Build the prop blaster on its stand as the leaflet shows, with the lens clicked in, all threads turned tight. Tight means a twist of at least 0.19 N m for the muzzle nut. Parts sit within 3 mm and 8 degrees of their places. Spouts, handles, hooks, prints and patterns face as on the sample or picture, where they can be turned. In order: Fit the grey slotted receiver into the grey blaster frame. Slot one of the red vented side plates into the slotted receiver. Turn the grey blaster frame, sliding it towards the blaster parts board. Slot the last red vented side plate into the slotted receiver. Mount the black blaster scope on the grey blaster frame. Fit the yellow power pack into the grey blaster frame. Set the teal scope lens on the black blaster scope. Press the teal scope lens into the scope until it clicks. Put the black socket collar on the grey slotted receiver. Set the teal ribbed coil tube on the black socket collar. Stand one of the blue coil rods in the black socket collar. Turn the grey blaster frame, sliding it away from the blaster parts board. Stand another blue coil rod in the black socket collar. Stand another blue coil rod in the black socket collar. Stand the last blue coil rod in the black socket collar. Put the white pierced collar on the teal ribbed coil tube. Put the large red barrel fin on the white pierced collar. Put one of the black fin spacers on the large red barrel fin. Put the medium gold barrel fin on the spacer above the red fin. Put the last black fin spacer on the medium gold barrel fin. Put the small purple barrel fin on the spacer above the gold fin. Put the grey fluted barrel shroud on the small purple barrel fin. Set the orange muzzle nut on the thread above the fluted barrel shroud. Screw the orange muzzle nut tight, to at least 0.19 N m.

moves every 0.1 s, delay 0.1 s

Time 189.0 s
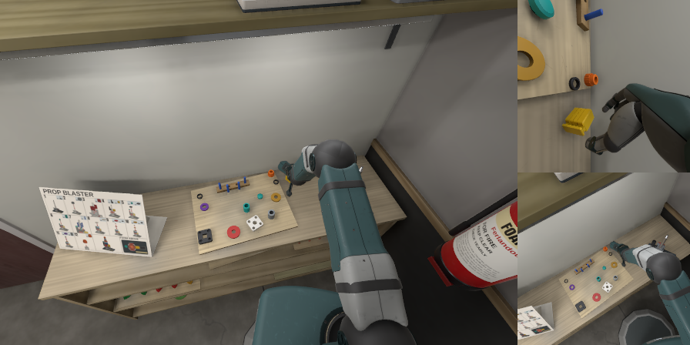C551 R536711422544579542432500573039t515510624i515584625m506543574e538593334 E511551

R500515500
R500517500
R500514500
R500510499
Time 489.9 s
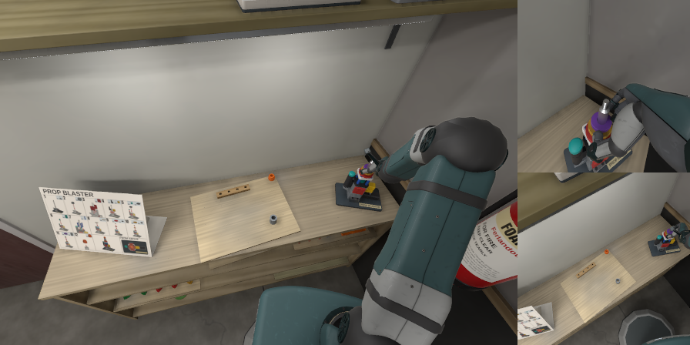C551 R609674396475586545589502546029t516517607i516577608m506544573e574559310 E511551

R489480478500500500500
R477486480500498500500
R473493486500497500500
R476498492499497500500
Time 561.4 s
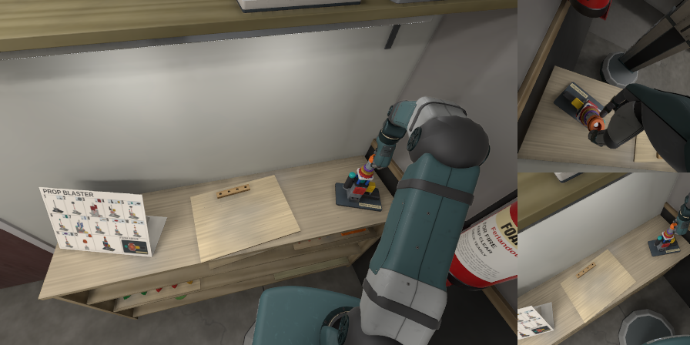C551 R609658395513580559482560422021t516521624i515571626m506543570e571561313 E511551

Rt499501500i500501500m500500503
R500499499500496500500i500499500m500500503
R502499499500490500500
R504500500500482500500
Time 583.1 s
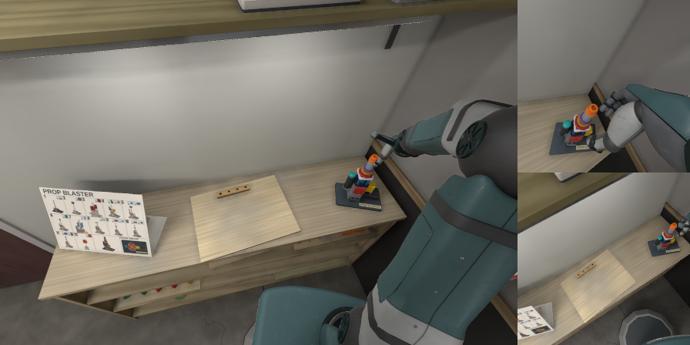C551 R603642381486598513566500576052t515513624i522580625m504580625e562538287 E511551

hold
hold
hold
hold
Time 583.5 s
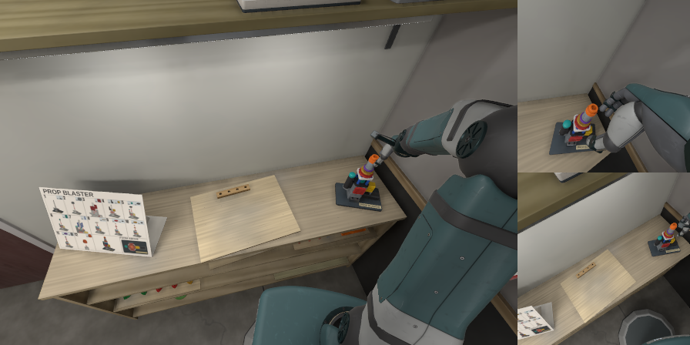C551 R603642381486598512566500576052t515513624i522580625m504580625e562538288 E511551

hold
hold
hold
hold
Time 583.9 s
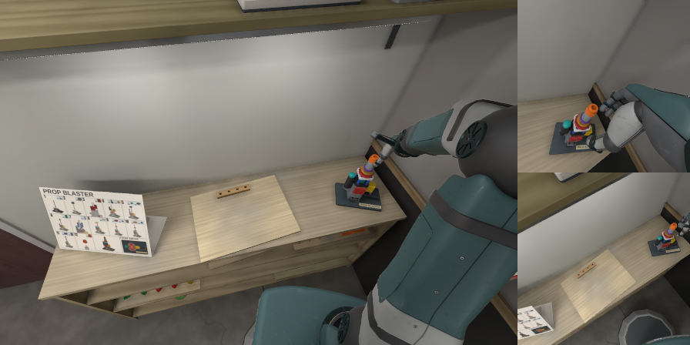C551 R603642381486598512566500576052t515513624i522580625m504580625e562538288 E511551

done
